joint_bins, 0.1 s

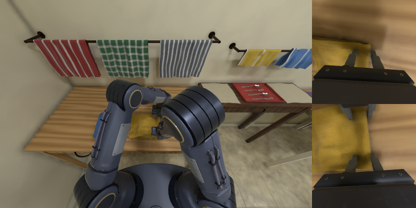R joints -65 48 -36 130 -46 -3 85, 370 -15 840, 38 12 -92, 0 -99 -14, 39. L joints -36 59 -11 81 -19 56 42, 488 -14 844, 0 14 -99, -1 -99 -14, 41. Torso joints 491. Base. Head 0 49. Camera 50 0 1502, 66 0 -75, 0 -100 0

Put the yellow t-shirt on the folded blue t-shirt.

128 128 128 128 128 128 128 90 128 129 128 128 128 127 128 94 128 128 128 128 128 128
